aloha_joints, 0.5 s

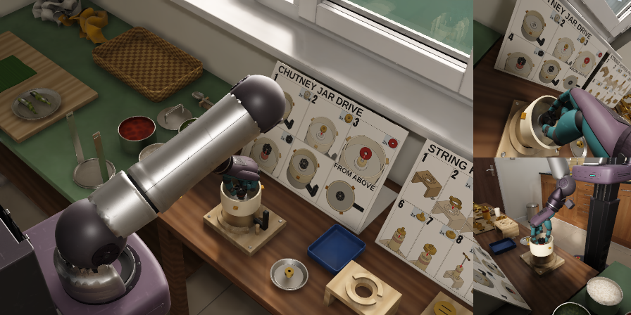R joints 6 70 40 105 57 -56 -48, 524 169 125, 0 0 -100, 96 -27 0, 13, tips 16 27 124, 17 67 125, 6 45 63, -10 42 57, -22 41 51. Torso joints 821. Base. Camera -172 -655 1313, 45 55 -71, 77 -64 0
[0.100, 1.220, 0.705, 1.839, 1.002, -0.974, -0.843, 0.14, 0.016, 0.027, 0.124, 0.017, 0.067, 0.125, 0.006, 0.045, 0.063, -0.010, 0.042, 0.057, -0.022, 0.041, 0.051, 0.821, 0.000, 0.000, 0.000]

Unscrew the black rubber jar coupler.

[0.368, 1.207, 0.653, 1.756, 0.149, 0.000, -1.362, 0.00, 0.019, 0.054, 0.114, 0.020, 0.041, 0.115, 0.007, 0.045, 0.063, -0.011, 0.042, 0.057, -0.021, 0.041, 0.051, 0.821, 0.000, 0.000, 0.000]
